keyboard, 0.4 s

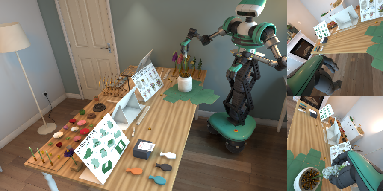R 362 731 2079, -2 100 3, -86 0 -50, 23, tips 15 27 125, 23 66 125, 6 64 126, -10 44 55, -22 42 51. L 671 827 1612, 0 100 0, 94 0 35, 28, tips 15 -25 124, 24 -68 126, 6 -69 125, -10 -40 66, -21 -39 60. Base. Camera 1152, -4 50 87, 100 9 0

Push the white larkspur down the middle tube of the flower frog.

R> f9 w1 x15
